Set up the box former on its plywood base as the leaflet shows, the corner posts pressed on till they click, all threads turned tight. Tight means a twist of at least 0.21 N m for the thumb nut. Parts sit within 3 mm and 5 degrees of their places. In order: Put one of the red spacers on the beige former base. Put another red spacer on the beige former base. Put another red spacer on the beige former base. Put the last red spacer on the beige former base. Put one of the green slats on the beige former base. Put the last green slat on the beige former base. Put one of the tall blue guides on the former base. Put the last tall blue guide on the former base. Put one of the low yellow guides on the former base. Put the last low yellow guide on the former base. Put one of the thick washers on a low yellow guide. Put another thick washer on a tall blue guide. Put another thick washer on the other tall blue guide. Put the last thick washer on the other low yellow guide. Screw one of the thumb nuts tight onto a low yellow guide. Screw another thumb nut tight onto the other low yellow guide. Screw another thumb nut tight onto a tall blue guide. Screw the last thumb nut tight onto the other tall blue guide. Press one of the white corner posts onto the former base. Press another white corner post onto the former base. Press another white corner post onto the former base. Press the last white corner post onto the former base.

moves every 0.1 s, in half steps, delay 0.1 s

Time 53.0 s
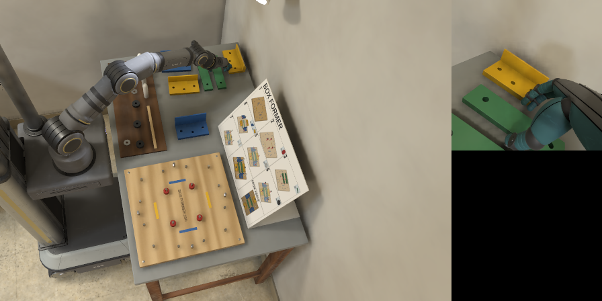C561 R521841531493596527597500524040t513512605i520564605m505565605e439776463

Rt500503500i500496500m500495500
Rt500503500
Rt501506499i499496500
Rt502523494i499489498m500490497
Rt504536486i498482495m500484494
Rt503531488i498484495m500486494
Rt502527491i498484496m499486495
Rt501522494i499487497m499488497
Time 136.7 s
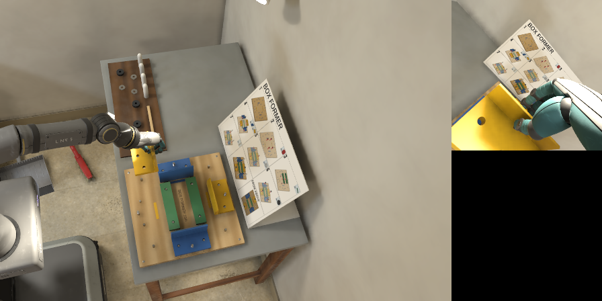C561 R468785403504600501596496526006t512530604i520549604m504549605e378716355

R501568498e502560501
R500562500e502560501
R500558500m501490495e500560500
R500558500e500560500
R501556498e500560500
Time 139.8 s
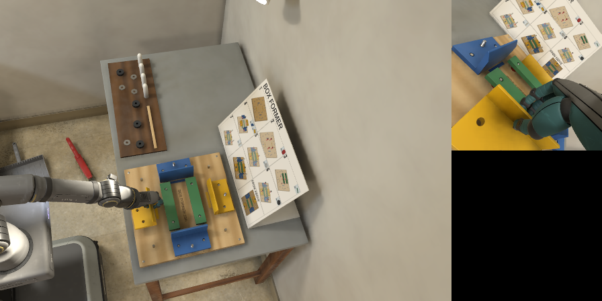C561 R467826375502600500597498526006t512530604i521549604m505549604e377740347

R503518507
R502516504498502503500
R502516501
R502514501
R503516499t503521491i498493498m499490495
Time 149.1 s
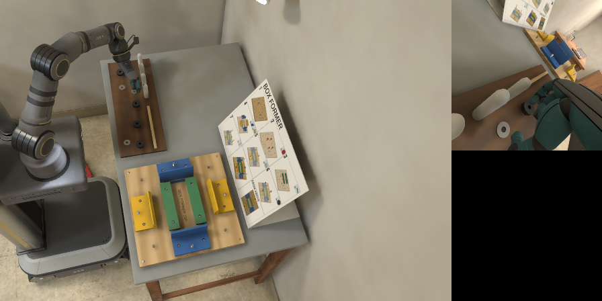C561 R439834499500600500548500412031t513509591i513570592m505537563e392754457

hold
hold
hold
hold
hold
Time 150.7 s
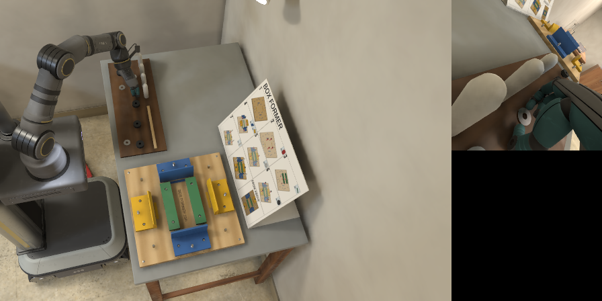C561 R439845500500600500546500411014t514519591i515555591m505537563e393759461

Rt500504499i500495500
Rt500504499i500495500
Rt500501499i500498499m500500499
R501498498t500503499i501496498m500500498
R501478498m500500497
R501452498t500504499i501494498
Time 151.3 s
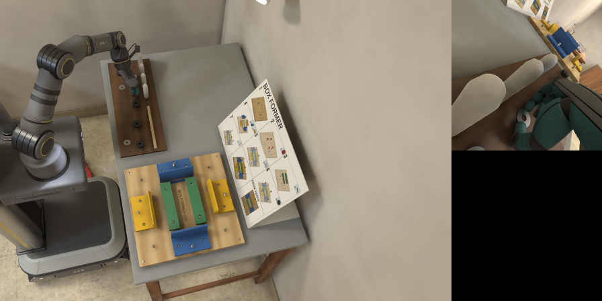C561 R438845500500600500546500411011t514522591i515553592m506537561e393759461

R501418498t500504498i501493497m500500497
R504396493
R522388474t500506497i501492496m500500497
R543394447500498500500
R572420414500496500500
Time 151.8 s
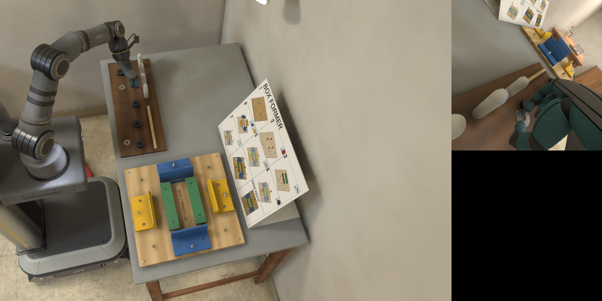C561 R441827497500600500546500411010t515522591i515553592m506537557e391752455

R592446388500492500500m500500497
R607472372499492502500
R612484365499490502500
R614492362500490500500
R613496359498490499500m500501499
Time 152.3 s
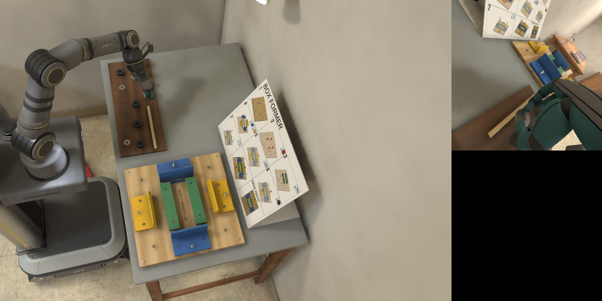C561 R457820477499600500550501413010t515522591i515553592m506537554e392747445

R613500359498490499500
R615502360498490499500
R614504362500490500500
R614504362501490498500
R614506362501492498500
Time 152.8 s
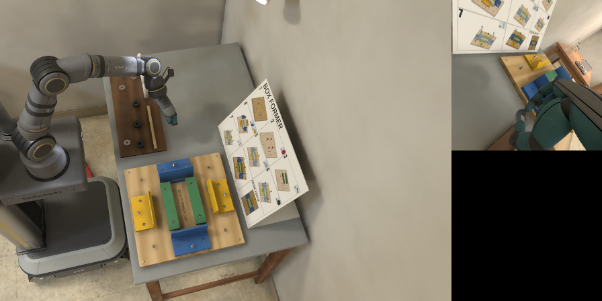C561 R481821449499600500556501417011t515522591i515553592m506538553e398746437

R615508360499492497500
R615510360499490497500
R614510362499490497500
R614512362501490498500
R616516363501490498500
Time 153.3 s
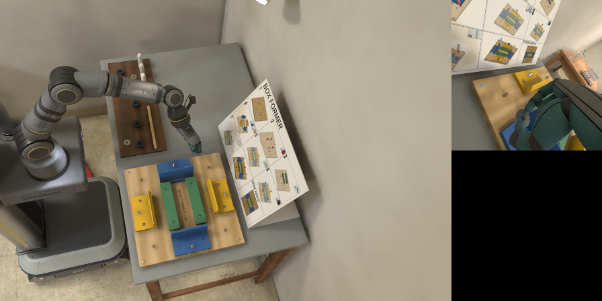C561 R502822423499600500561500421011t515522591i515553592m506538553e411751432

R616520363501490498500
R613524364499490497500
R605528375499492497500
R591532390499492497500
R569542419
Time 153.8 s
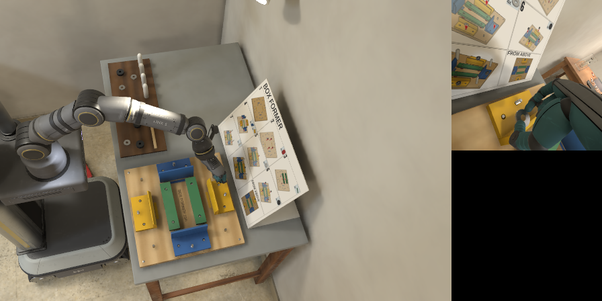C561 R523827398499600500565500424011t515522591i515553592m506538553e427766422

R546546446501496498500
R526538472
hold
R505510496t498505497m500500499
hold
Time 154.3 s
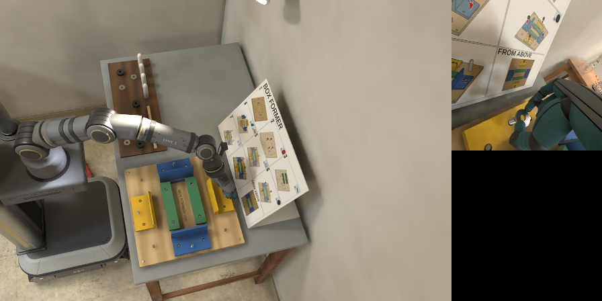C561 R529833391500600500567500426011t515522591i515553592m506538553e432775417

hold
Rt498503498i501493497
Rt499501499i501495498m500500501
Rm500500502
R499498502i501495497m500500503
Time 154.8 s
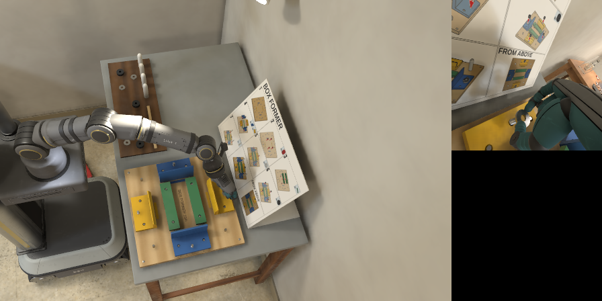C561 R529833391500600500567500425011t514522591i515553592m506538553e432775417

hold
hold
R499498502
hold
hold
hold
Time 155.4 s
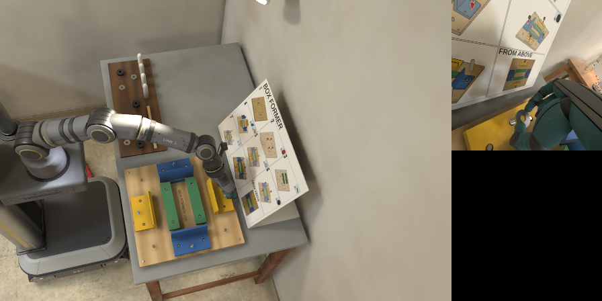C561 R529833391500600500567500425011t514521592i515553592m506538555e432774417

R501504498
R504508498
R504512498
R504512498
R501512498
R500514500
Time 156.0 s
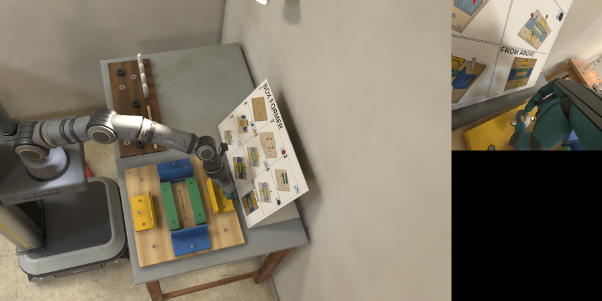C561 R529835391500600500567500425011t514521592i515553592m506538555e433776417

R500516500
R500518500
R500518500
R500518500
hold
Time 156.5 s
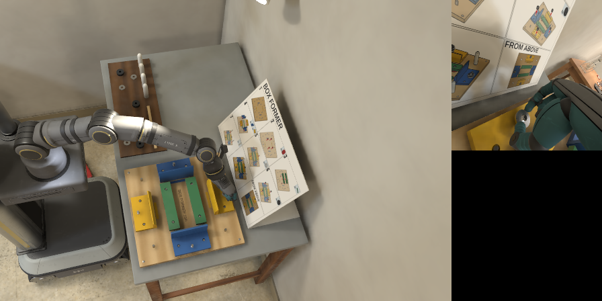C561 R529838391500600500567500425011t514521592i515553592m506538555e433777417

R500508500
hold
hold
hold
hold
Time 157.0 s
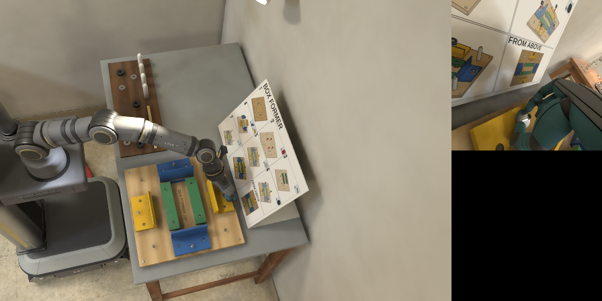C561 R529839391500600500567500425011t514521592i515553592m506538555e433777417

R500498500i500498499
Rt500500501i500499500
Rt500499500i500501500
Rt500498500i500502500
R500494500t500497500i500503500
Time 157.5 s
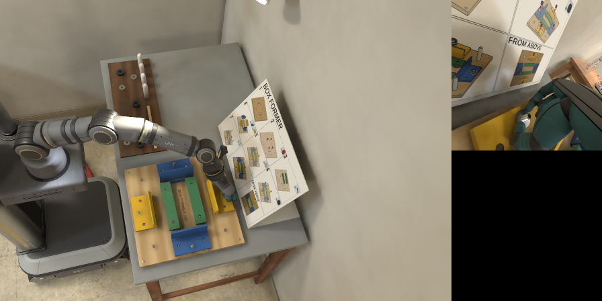C561 R529839391500600500567500425012t514521592i515553592m506538555e433777417

R500488500t499493501i499509500m500499503
R500466500t498489500i498513500m500499504
R497444501t499490500i498513499m500500505
R482420509t499495499m500500504
R459408521500502500500
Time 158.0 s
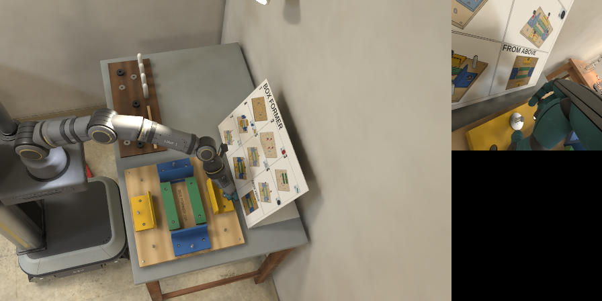C561 R529834391500600500567500425030t513510592i513567592m506537560e433776417

R423418543500506500500i500501500m500500502
R391440559500510500500
R366466571499512502500
R354484578501512503500e383396538
R347496581501512503500e384412526
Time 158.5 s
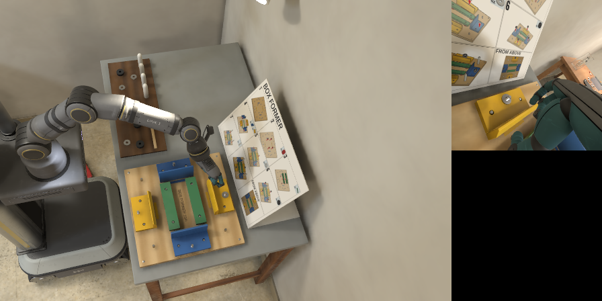C561 R510821402501600500563499422031t512509591i513569591m506537562e416754425

R347504581501512503500
R348510584501512503500
R349514582501514503500
R349518582501514503500
R350522580499514502500
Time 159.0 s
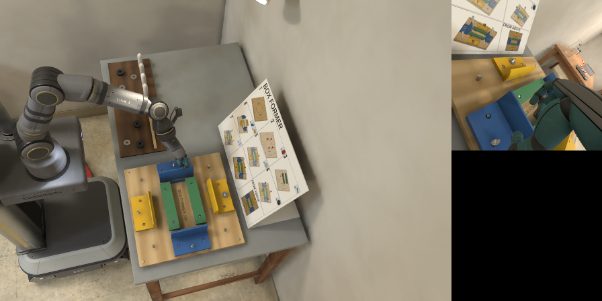C561 R485822416501600500557500418031t512509591i513569591m506537562e398743427

R350526580499512502500
R353530580499512502500
R353536580501512503500
R357540577501512503500
R371548570501512503500
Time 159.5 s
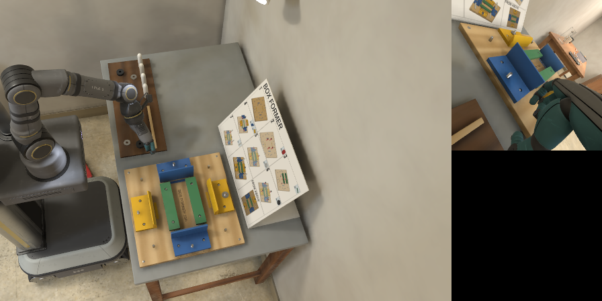C561 R454828433500600500550500413031t512509591i513569591m506537562e381738423

R391554559499510502500
R422558541
R449558526
R474544514
R489526505502502501500
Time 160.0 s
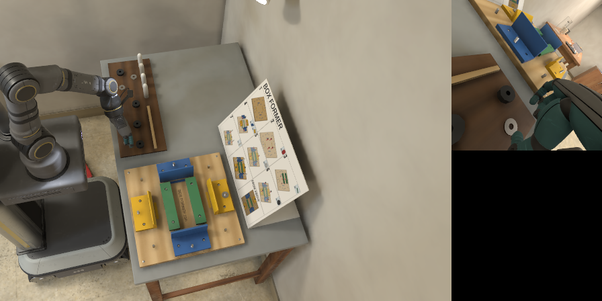C561 R438839442500600499546499411031t512509591i513569591m506537562e381738426

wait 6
R501500498
hold
hold
R502512497t501504499i501495500
R502524497
